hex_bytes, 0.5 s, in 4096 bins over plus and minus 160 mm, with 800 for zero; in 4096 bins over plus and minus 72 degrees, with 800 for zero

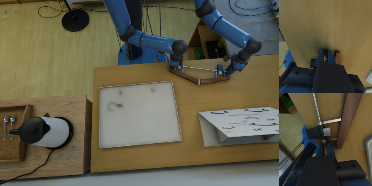R 194 880 487, 2 99 13, -16 13 -98, 13. L 546 880 431, -2 99 -13, -16 -13 -98, 14. Base. Camera 897, -2 95 32, 100 2 0

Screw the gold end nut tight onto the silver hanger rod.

80380580480C7FC800B457FF7FF8007F9806801B17800800800
